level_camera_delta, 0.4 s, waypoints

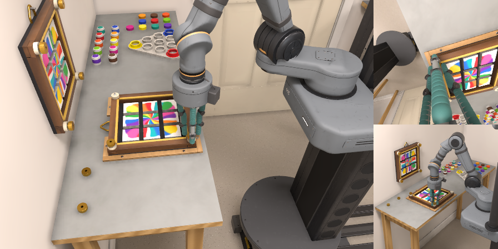R 14 644 639, 0 100 0, -84 0 -55, 31. Camera 700, 0 69 72, 100 0 0

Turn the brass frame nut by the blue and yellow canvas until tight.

R500500500500443500483
